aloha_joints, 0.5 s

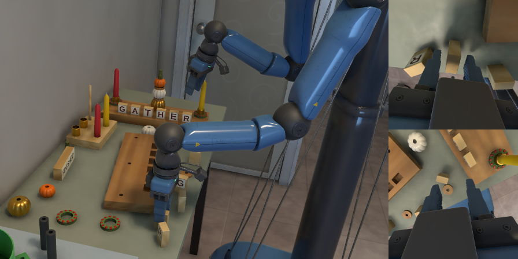R joints 0 -16 133 -10 -105 37, 358 -252 192, 20 -17 -97, -65 -76 0, 42. L joints 5 13 77 0 -90 -29, 516 254 51, 0 0 -100, -41 -91 0, 40. Torso joints 792. Base. Camera 685 1208 803, -21 -86 -46, -98 18 11
[0.086, 0.229, 1.346, -0.003, -1.571, -0.507, 0.42, -0.003, -0.286, 2.327, -0.173, -1.836, 0.653, 0.45, 0.792, 0.000, 0.000, 0.000]

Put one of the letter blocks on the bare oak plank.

[0.087, 0.232, 1.336, -0.001, -1.565, -0.508, 0.14, -0.003, -0.285, 2.327, -0.173, -1.837, 0.654, 0.45, 0.792, 0.000, 0.000, 0.000]
